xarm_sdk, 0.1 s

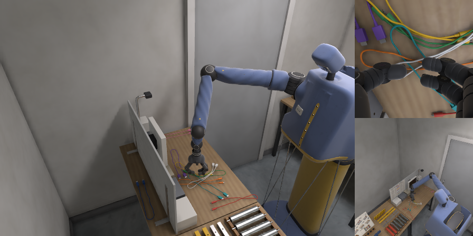R 776 -156 72, 0 1 -100, -97 22 0, 22, tips 0 -23 158, 15 22 161, -15 22 160. Base. Camera 1190 1034 1389, -20 -80 -56, -97 26 -3
arm.set_servo_cartesian([776.0, -155.8, 72.3, 179.9, 0.8, -103.0])
arm.set_gripper_position(122)
arm.move_thumb(0.0, -22.7, 158.1)
arm.move_index(15.2, 21.6, 160.6)
arm.move_middle(-15.2, 21.7, 159.8)
base.move(0.0, 0.0, 0.0)

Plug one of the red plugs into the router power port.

arm.set_servo_cartesian([804.3, -178.5, 72.7, 179.8, 0.8, -96.0])
arm.move_thumb(0.0, -22.6, 158.2)
arm.move_index(15.2, 21.3, 160.4)
arm.move_middle(-15.2, 21.2, 159.9)
base.move(0.0, 0.1, 0.0)
